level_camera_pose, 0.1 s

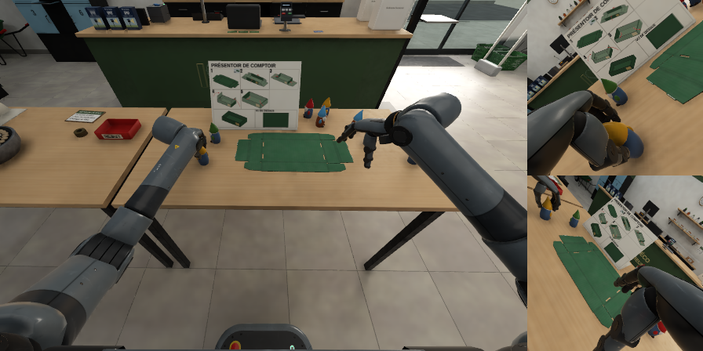R 278 401 464, -2 100 7, -39 -8 92, 96, tips 17 -13 122, 29 106 123, 6 107 125, -18 107 121. L -251 518 599, 0 99 11, -3 11 -99, 37, tips 17 -19 124, 26 -74 124, 6 -71 125, -14 -67 121. Base. Head 0 48. Camera 1344, 0 74 67, 100 0 0
R570600366498600507461492592096t500500500i500500500m500500500r500500500 L437630400500599511497511401037t500500500i500500500m500500500r500500500 B500500500 E500500

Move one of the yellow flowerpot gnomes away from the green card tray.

R566606376499600505468495594096 L437629400500599510497510401038t500501500i500498500m500498500r500499500
